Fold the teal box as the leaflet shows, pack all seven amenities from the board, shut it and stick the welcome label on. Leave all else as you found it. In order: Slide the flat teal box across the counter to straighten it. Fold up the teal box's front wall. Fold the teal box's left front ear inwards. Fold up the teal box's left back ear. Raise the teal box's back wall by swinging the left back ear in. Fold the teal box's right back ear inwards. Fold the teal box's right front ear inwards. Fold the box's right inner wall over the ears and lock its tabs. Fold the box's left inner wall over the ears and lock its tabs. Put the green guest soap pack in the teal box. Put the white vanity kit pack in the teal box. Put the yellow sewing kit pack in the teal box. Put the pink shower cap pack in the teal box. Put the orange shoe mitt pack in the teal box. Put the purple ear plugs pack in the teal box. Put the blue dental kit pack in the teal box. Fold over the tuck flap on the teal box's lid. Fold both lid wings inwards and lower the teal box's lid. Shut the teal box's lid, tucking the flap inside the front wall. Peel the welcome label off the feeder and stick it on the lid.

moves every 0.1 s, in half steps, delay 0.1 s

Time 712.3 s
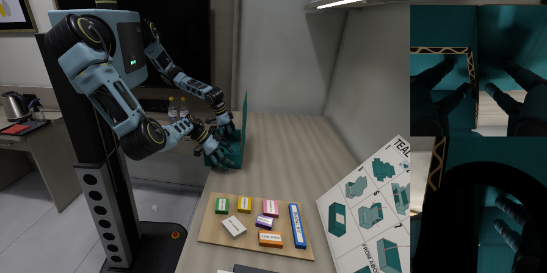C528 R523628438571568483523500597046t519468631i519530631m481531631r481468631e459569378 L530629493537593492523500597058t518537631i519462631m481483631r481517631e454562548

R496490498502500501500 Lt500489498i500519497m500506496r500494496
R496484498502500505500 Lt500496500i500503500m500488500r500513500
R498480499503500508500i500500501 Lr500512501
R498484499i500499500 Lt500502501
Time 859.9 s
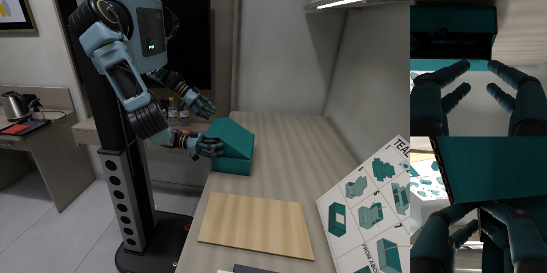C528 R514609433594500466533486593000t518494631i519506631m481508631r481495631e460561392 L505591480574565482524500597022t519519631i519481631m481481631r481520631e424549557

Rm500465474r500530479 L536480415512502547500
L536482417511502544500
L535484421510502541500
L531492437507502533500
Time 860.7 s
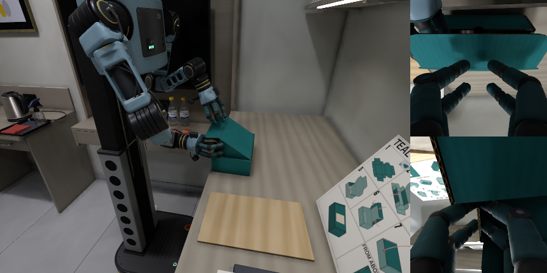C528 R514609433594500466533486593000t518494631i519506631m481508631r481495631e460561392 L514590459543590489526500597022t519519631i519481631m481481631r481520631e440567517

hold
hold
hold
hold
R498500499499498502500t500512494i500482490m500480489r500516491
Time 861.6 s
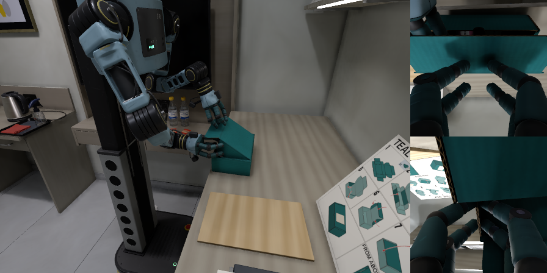C528 R513609432595500468532490594001t518491632i519508631m481511631r481493631e459561391 L515593459543590488526500597022t519519631i519481631m481481631r481520631e441567517

R472500506489492503500t500484499i500515500m500516500r500483500e477506488 L499500502
R457500505488492505500t500485499m500511500r500486500e466508482
R447500497490490506500t500493500i500508500m500505500e458506472
R447500472497490514500i500503500r500497500e450496440
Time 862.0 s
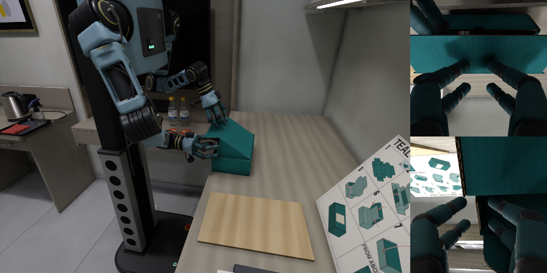C528 R509609433596501472528496596030t518475631i519521631m481523631r481479631e456562389 L515593459543590488526500597021t519519631i519481631m481481631r481520631e441567517

R456498446506488523500t500502500e445480406
R472494424513488532500e454458386
R487492421520488535500t500501500e469440382
R511490431521490538500 L497502501
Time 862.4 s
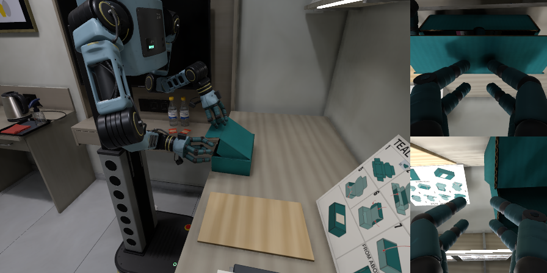C528 R502609425596516479522496597030t518476631i519523631m481523631r481477631e447559376 L515593459543590488526500597021t519519631i519481631m481481631r481520631e441567517

R530490446523490539500 L499504502499500497500
R548490460522488541500
R555490468522488541500 L498502504499500497500
R559490470522488541500 L498502504499500497500
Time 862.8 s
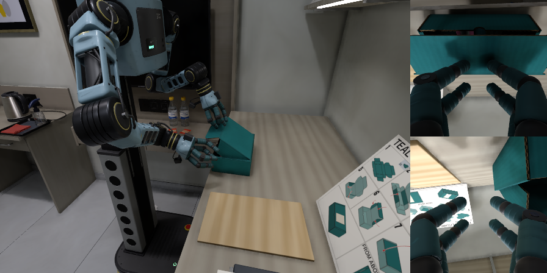C528 R507609415591541488518488598030t518477631i519523631m481523631r481477631e446548359 L515594459544589488526500597021t519519631i519481631m481481631r481520631e441567518

R559488470522488541500 L497502501497500496500t500501500
R558488472523488542500 L499504502498500495500
R559488474523488542500e519430465
R561492478523488542500e529436475 L498504504
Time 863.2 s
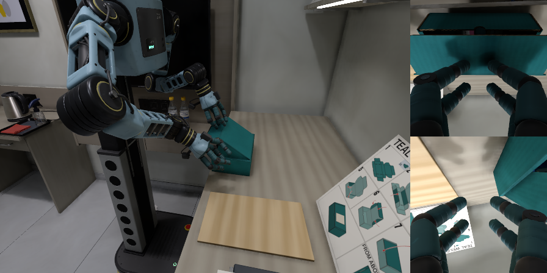C528 R517608410579562501515479597030t518477631i519523631m481523631r481477631e447536350 L515594458546588488526500597022t519519631i519481631m481481631r481520631e440567519

R563496483523488542500e541442486 L498502504499500497500
R568502495522488543500 L498502504
R570504505522488543500
R573508516522488543500
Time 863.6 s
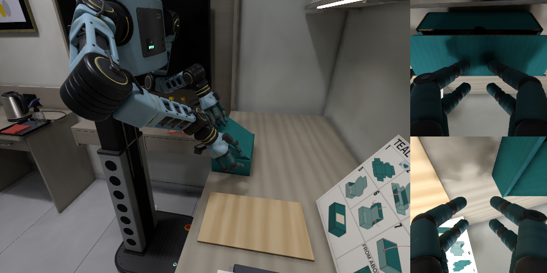C528 R527608407561578515515470594030t518477631i519523631m481523631r481477631e453526347 L515594459547588488526500597022t519519631i519481631m481481631r481520631e440567520

R575512521522488543500
R578512523522490543500
R582512525521490542500e596482566
R578512536521492538500
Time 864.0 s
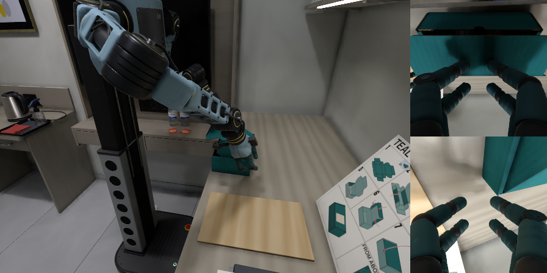C528 R540611410538587530517461591030t518477631i519523631m481523631r481477631e470518353 L515594459547587488526500597021t519519631i519481631m481481631r481520631e439567520

R568516556520492535500
R555522581517492527500
R546526598514494521500
R536530613510496516500
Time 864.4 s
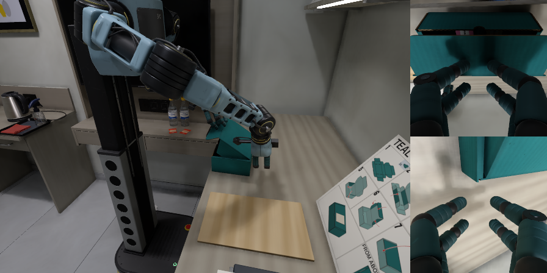C528 R552614420519589541521455587030t518477631i519523631m481523631r481477631e482523366 L515594459547588488526500597021t519519631i519481631m481481631r481520631e439567520

R527530616505498512500e542540619 L498502504498500499500
R513526604503498506500e530528599 L499502502497500496500t500501501
R503520585 L497504501497500492500
R492514563500500500500 L497508501498500487500
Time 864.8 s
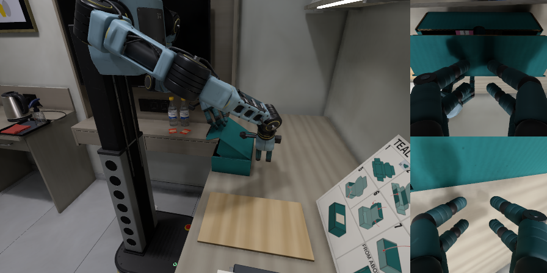C528 R556619438512588545523453585030t518477631i519523631m481523631r481477631e489531385 L515595459548587487526500597021t519519631i519481631m481481631r481520631e439566521

R489510546 L498512499496500482500
R491504529 L502518501493500474500
L504524500491500466500
L507528499489500460500
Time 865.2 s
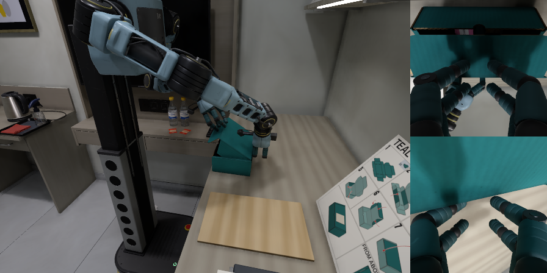C528 R555621446512588545523453585030t518477631i519523631m481523631r481477631e490532391 L515597459557581485525500597022t519519631i519481631m481481631r481520631e437566525

L507528499488500458500t500501500e480490542
L506530497488502458500i500500501e481490535
L503532499488502458500i500499501
L498534499490502463500
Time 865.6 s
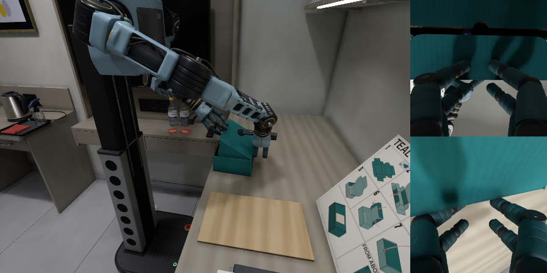C528 R556621446512588545522453585030t518476631i519523631m481523631r481477631e490532392 L517601459574564481525500597021t519520631i519483630m481481631r481520631e434564532

Rt501501500 L493536501492502469500
L490534502494502477500i500496502
Ri500501500 L489530503495500484500
L493520501t500499500r500499501
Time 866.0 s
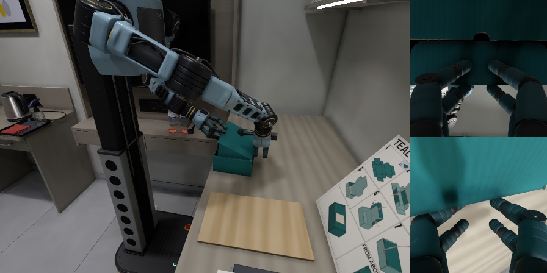C528 R556621446512588545522453585030t519476631i519523631m481523631r481477631e490532392 L516606459584550478526500597020t519520631i519483630m481481631r481520631e432563536

L497510501498500495500i500495502
hold
Rt500502501 Li500494502m500500501
Li500494502
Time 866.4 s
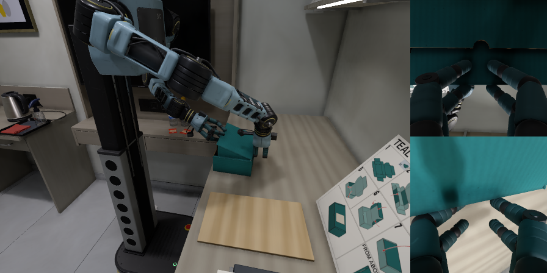C528 R556621446512588545522453585030t519476631i519523631m481523631r481477631e490532391 L515608459585547477526500597020t519519631i519483631m481481631r481519631e432563536

hold
L501502498501500507500i500493502
L500504500503498520500
Rt501501499 L500506500507498531500
L498506499510498537500i500493502
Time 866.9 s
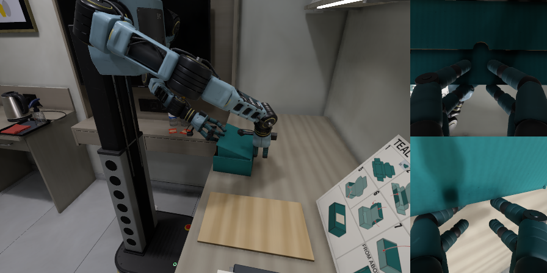C528 R556621446512588545522453586030t519477632i519523631m481523631r481477631e490532391 L515608459582552478526500597021t519519631i519482631m481481632r481519632e432562536

L498510499511500540500i500493502r500500499
Rt500501499 L496514500510500541500m500501500
L494522499509500539500m500501499
L493524501507500533500m500500499
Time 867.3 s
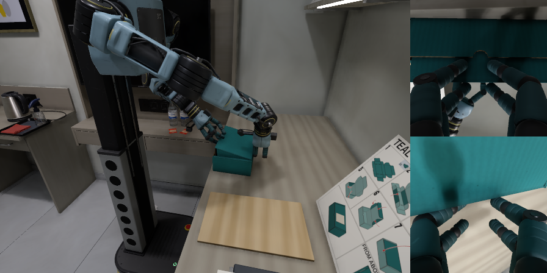C528 R555621446512588545522453585029t519478631i519523631m481523631r481477631e490532392 L514611459568571482526500597026t519519631i519477633m481481631r481519631e432563533

L493528501505500525500i500503499
L495526502504500518500i500505499
Rt500499500 L497528501504500513500i500505499r500501501
L497524501503500511500i500503499
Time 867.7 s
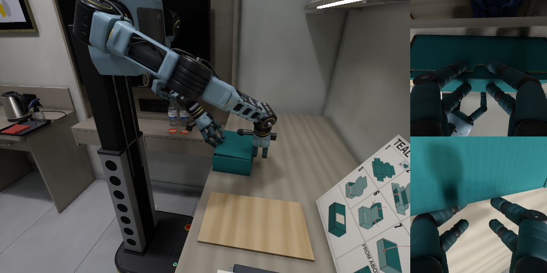C528 R555621446512588545523453585029t519478630i519523631m481523631r481477631e490532391 L513615459558580484526500597024t519519631i519478632m481482631r481519630e435565529

R500494496t500499501 L497522501m500499501
R504486488
R506476480
R510470476
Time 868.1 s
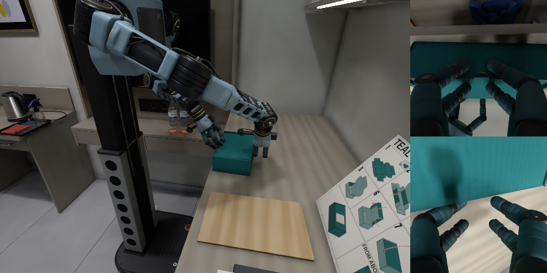C528 R556620445512588545523453585030t519477631i519523631m481523631r481477631e490532391 L513618459555582485526500597022t519519631i519481631m481481631r481518631e436565528

R508474480
R505484487 L497506501501500503500
hold
Lr500502501
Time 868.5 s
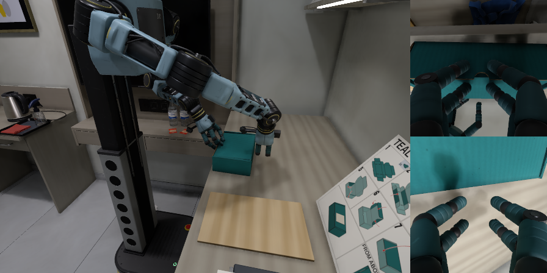C528 R557616442512588545523453585030t519477631i519523631m481523631r481477631e490530388 L513618459555582485526500597022t519519631i519481631m481482631r481519631e436565528

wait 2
R494478486t500503499i500497499m500498499r500503499 L499488502t500502500i500498500m500496501r500504501
R488458467498500499500t500508498i500490498m500491498r500510498 L500472504m500495501r500505501
R474446450493502496500t500503499i500496499m500497499r500504499e492444424 L508454520501500503500
R460446443486502493500t500507498i500490497m500490498r500510497 L518448539502500505500m500499500r500501500
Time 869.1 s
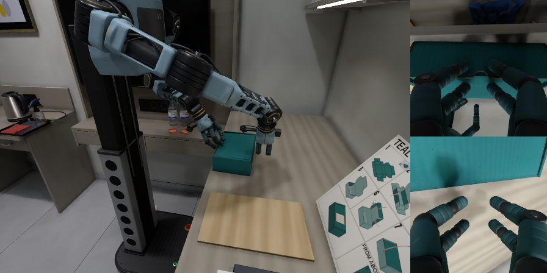C528 R557613440512588545523453586025t519480631i519521630m481521630r481480630e490528384 L513617460554583485526500597024t519520631i519480631m481479632r481521632e436565528

R441452440477504488500t500497501i500503501m500503501r500496501 L532448564503500508500r500499500
R430456439469504486500 L544450584503500511500
R421460440467506485500 L549450596503500511500
R417462443465506484500m500503501 L551450597503500511500m500501500
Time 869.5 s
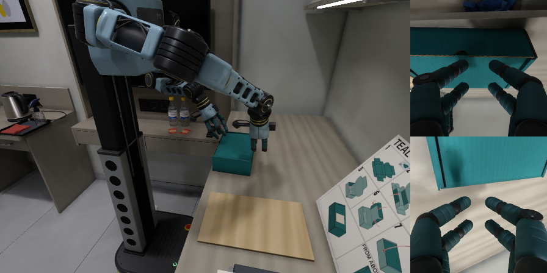C528 R549605429519592534522462590020t519481631i519518630m481518630r481482630e487514370 L517608468550585486526500597026t519521631i519479631m481478632r481522632e438565533

R410466453465506484500e467452451 L546454589503500511500
R406468464465506484500e466472457 L541458578503500511500
R397472482465506484500 L532462564
R392474495465508484500 L527466552503498506500e522502509
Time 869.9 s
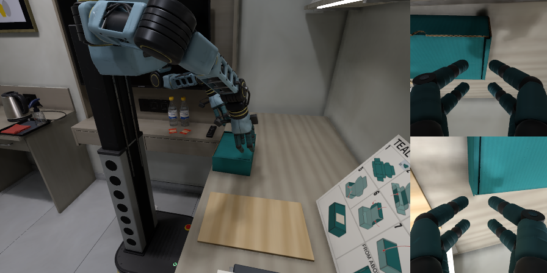C528 R535599420529595514522479595025t519479631i519520631m481521631r481479631e482504361 L525600484545589487527500596026t519521631i519479631m481479632r481522632e443566539

R384478510464508483500 L522470545502498505500
R388480516466506482500 L519476537
R420486515477504488500 L511484526501500503500
R457492509488502494500
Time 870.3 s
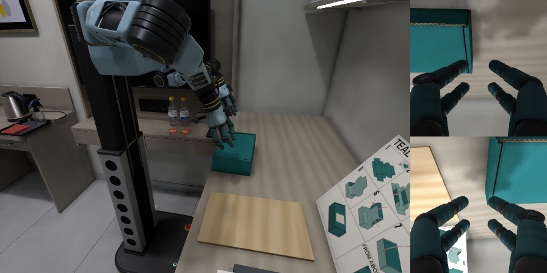C528 R516595420538592494525496597025t519479631i519521631m481521631r481479631e481505360 L530595492541590488526501597026t519521631i519479631m481479632r481522632e447566541

R485498503 L500496504
L500498500
hold
hold
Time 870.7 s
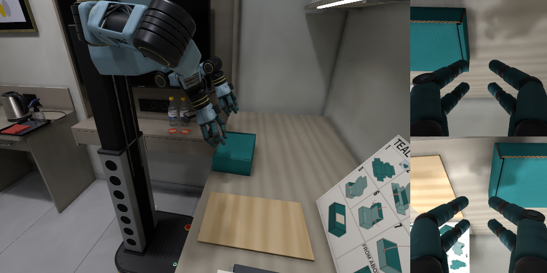C528 R511594421541591489526500597025t519479631i519521631m481521631r481479631e482506361 L531594493541591489526500597026t519521631i519479631m481479632r481522632e448566542

B496500500
B486501500
B476503499
B476503499
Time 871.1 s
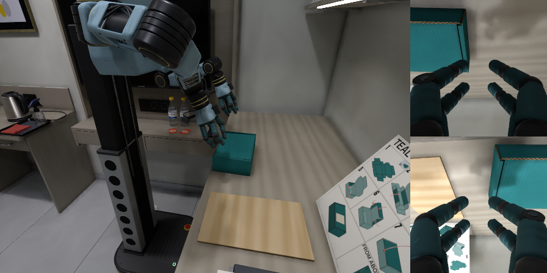C528 R510594422540591489526500597025t519479631i519521631m481521631r481479631e480506362 L530594494541591489526500597026t519521631i519479631m481479632r481522632e446566542

B486502500
hold
hold
hold
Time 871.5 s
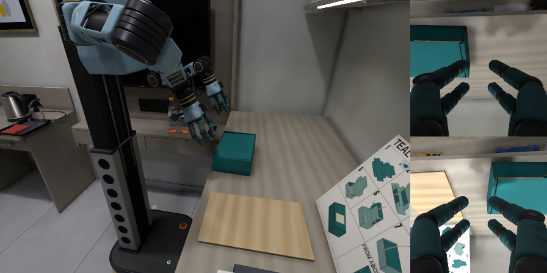C528 R501593425542590489526500597025t519479631i519521631m481521631r481479631e474506364 L520593497542590488526500597026t519521631i519479631m481479632r481522632e440566545

hold
hold
hold
hold
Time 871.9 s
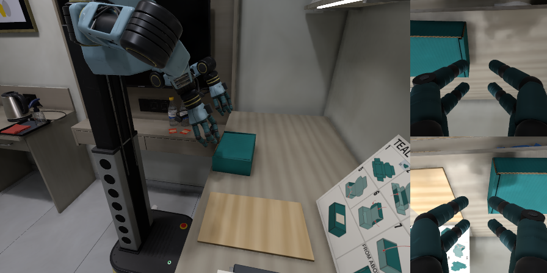C528 R504594424541591489526500597025t519479631i519521631m481521631r481479631e474506364 L524594496541591489526500597026t519521631i519479631m481479632r481522632e440566545

hold
hold
hold
hold
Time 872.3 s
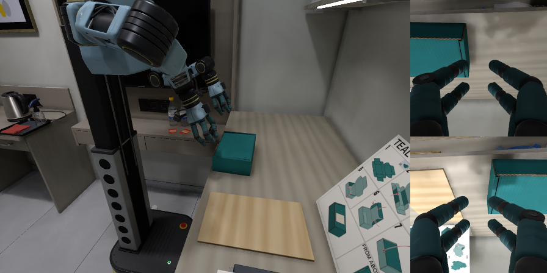C528 R503594424541591489526500597025t519479631i519521631m481521631r481479631e474506364 L523594496541591489526500597026t519521631i519479631m481479632r481522632e440566544

hold
R497502501 L497502501
R499516502e500518500 L499516502e503518499
R500536500e500536500 L500536500e503536499
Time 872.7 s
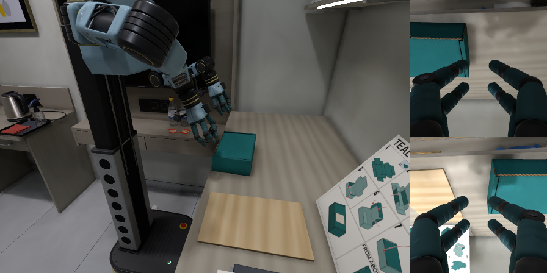C528 R503594424541591489526500597025t519479631i519521631m481521631r481479631e474506364 L523594496541590489526500597026t519521631i519479631m481479632r481522632e440566545

R498554499e500552500 L500554500e500550500
R498564499e501560503 L498564499e497552501
R497560501e501558503 L497560501e497552501
R497556501e502556501 L497554501e500552500
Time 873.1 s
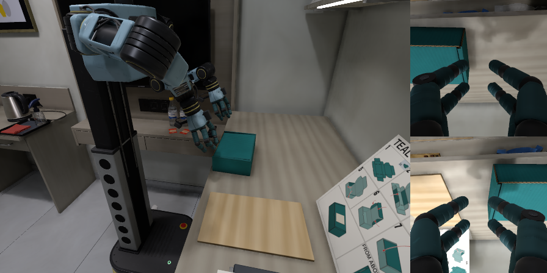C528 R503602424541591489526500597025t519479631i519521631m481521631r481479631e474514364 L523602496541591489526500597026t519521631i519479631m481479632r481522632e440572545

R497546501e500550500 L497546501e503552499
R497534501e497540496 L497536501e505552498
hold
hold
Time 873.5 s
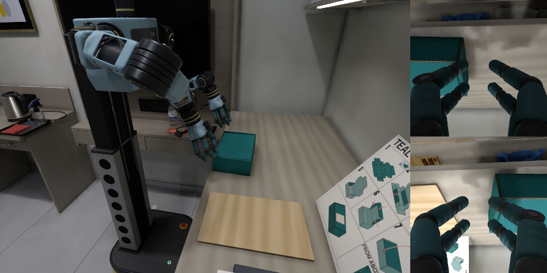C528 R503611424541591489526500597025t519479631i519521631m481521631r481479631e474523365 L523611496541591489526500597026t519521631i519479631m481479632r481522632e440581545

hold
hold
hold
R493496462509512496500t500498500i500503500m500502500r500498500e455506456
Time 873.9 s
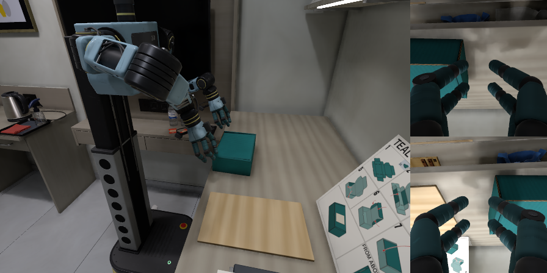C528 R503611424541591489526500597025t519479631i519521631m481521631r481479631e474524364 L523611496541591489526500597026t519521631i519479631m481479632r481522632e440583545

R488490424517526489500e402516415
R482486391524536485500i500502500e352522391
R478486382524538483500e333516401
R476486381524538483500e320510422
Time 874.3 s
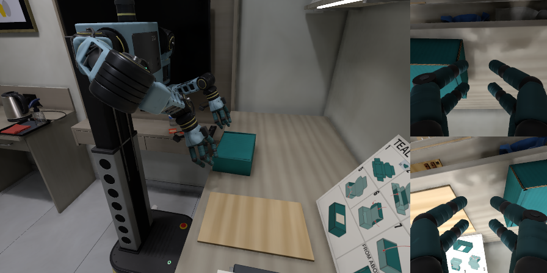C528 R502610412544589492539489592029t519477631i519523631m481523631r481477631e461526354 L523611496541591489526500596026t519521631i519479631m481479632r481522632e440583545

R480486383524538483500e324496444
R482484384524540483500
R482484384524540483500
R481486386524540483500
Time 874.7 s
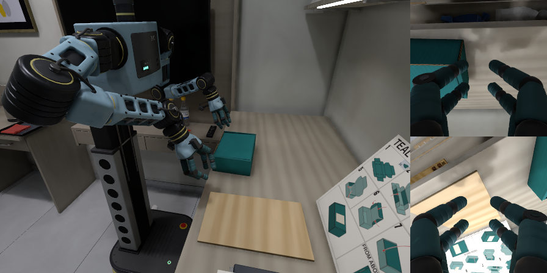C528 R498607392551586494556472578029t519477631i519523631m481523631r481477631e432526343 L523611496541591489526500597026t519521631i519479631m481479632r481522632e440583545

R481486386525538482500
R481484386525538482500
R479484385524538483500
R478484387524538483500e410484530
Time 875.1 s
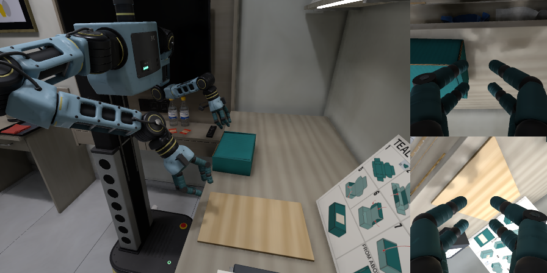C528 R495605372558581495568455558029t519477631i519523631m481523631r481477631e408522344 L523611496541591489526500597026t519521631i519479631m481479632r481522632e440583544

R481484386524538483500e424488528
R482484387524540483500
R482484387524540483500
R481484386524540483500
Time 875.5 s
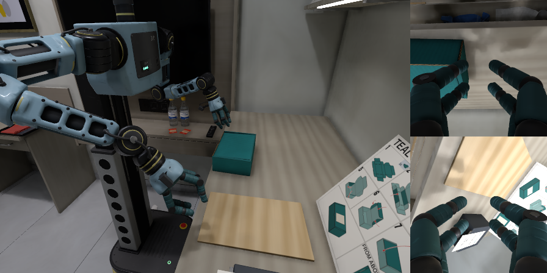C528 R492602353564576492574441534029t519477631i519523631m481523631r481477631e394519348 L523611496541591489526500597026t519521631i519479631m481479632r481522632e440583544

R481484386524538483500
R482482387524538483500
R482484387523538483500
R482484391522536484500
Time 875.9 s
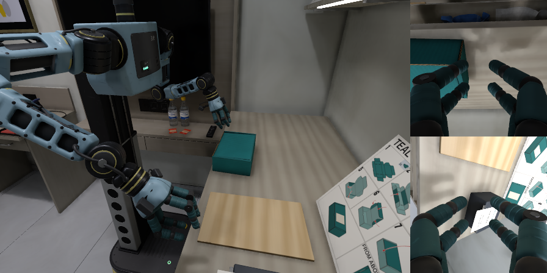C528 R489600333569571489572431507029t519477631i519523631m481523631r481477631e391515350 L523611496541590489526500597026t519521631i519479631m481479632r481522632e440583544

R481484398521536486500
R486486423517528489500
R494492456
hold
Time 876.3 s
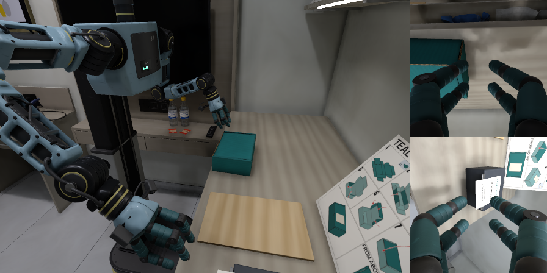C528 R486598317572567483566426485029t519477631i519523631m481523631r481477631e397506348 L523611496541590489526500597026t519521631i519479631m481479632r481522632e440583545

hold
hold
hold
hold
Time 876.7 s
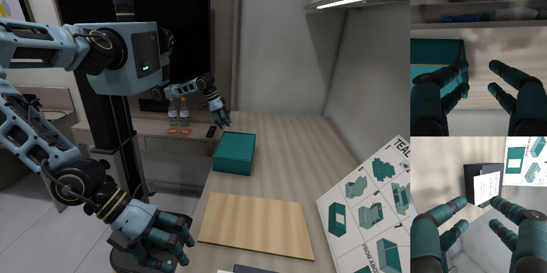C528 R486598316572567483565426484029t519477631i519523631m481523631r481477631e398505348 L523611496541591489526500597026t519521631i519479631m481479632r481522632e440583545

R499498502
R500498504
hold
hold
hold
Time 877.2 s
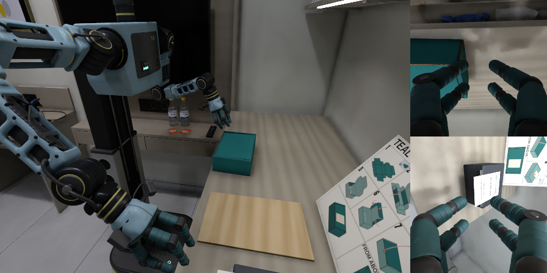C528 R486597316572567483565426484029t519477631i519523631m481523631r481477631e398506348 L523611496541591489526500597026t519521631i519479631m481479632r481522632e440583545

R512520499497500485500t500501500i500499500m500499500r500501500e498536495
R523544494494500472500t500505498i500492498m500492498r500508498e515566485
R534562491491500461500t500501500i500499500m500499500r500501500
R536566487489500460500t500506499i500491498m500491498r500509498
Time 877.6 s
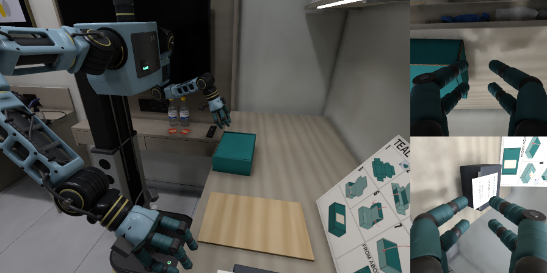C528 R489602316578559482558420485024t519480630i519520630m481520630r481480630e398510347 L523611496541591489526500597026t519521631i519479631m481479632r481522632e440583545

R536566487487500460500t500499501i500502501m500502501r500498501
R535560489489500460500
R533548493492500469500
R532536494494500477500
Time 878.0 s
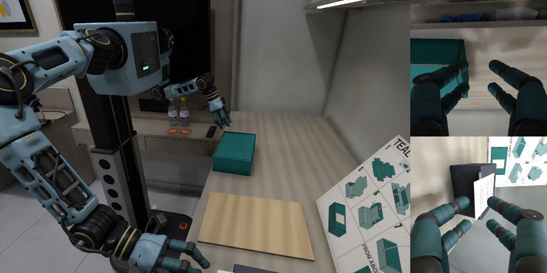C528 R496612313590539480538408491023t519480631i519520631m481520631r481481631e410523343 L523611496541591489526500597026t519521631i519479631m481479632r481522632e440583545

R531520496496502487500
R530512495
R530504495
R528502494
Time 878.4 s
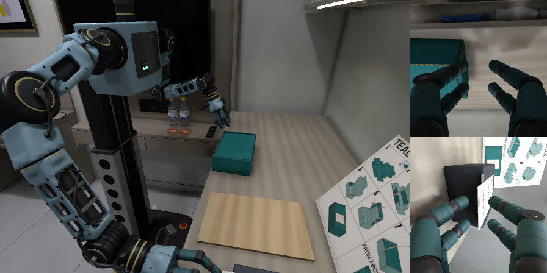C528 R501616312593531479530405493025t519479631i519521631m481521631r481479631e419531343 L523611496541591489526500597026t519521631i519479631m481479632r481522632e440583545

R520500497
hold
hold
hold
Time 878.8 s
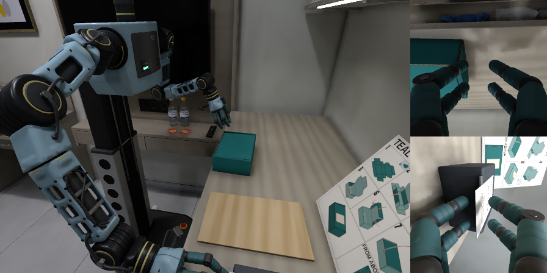C528 R505617311593531479530405493025t519479631i519521631m481521631r481479631e422533343 L523611496541591489526500597026t519521631i519479631m481479632r481522632e440583545

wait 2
Rt500505500i500495500m500495500r500505500
hold
Rt500505500i500495500m500495500r500505500
Rt500505500i500495500m500495500r500505500
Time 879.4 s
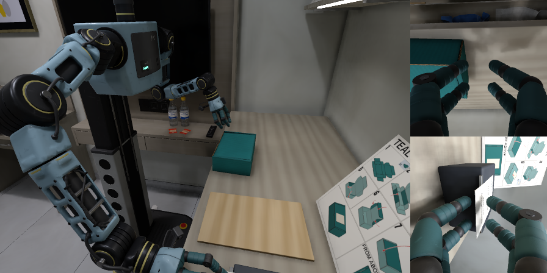C528 R505616311593531478530405493017t519484631i519517631m481517631r481483631e422533343 L523611496541591489526500597026t519521631i519479631m481479632r481522632e440583545

Rt500505500i500495500m500495500r500505500
Rt500505500i500495500m500495500r500505500
Rt500505500i500495500m500495500r500505500
Rt500505500i500495500m500495500r500505500
